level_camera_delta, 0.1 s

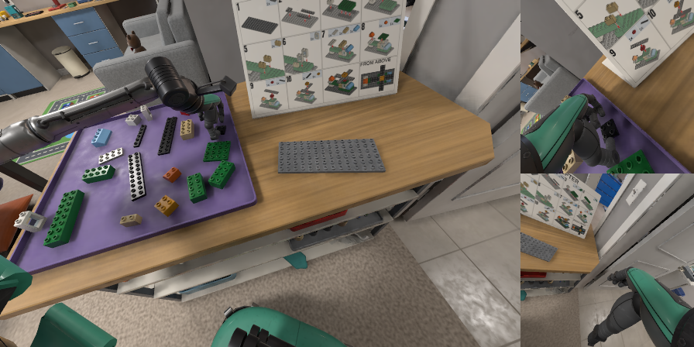R 369 69 32, 0 100 0, 35 0 93, 96, tips 15 -12 123, 21 106 124, 4 106 125, -13 107 122, -28 104 102. L -160 343 431, 1 100 0, -7 0 -100, 27, tips 16 -18 106, 16 -76 108, 6 -44 74, -10 -40 66, -21 -39 60. Base. Camera 347, -10 79 60, 99 13 0

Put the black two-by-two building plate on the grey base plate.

R500500500 L500503500500500500501t500500500i500500500m500500500r500500500l500500500 B500500500
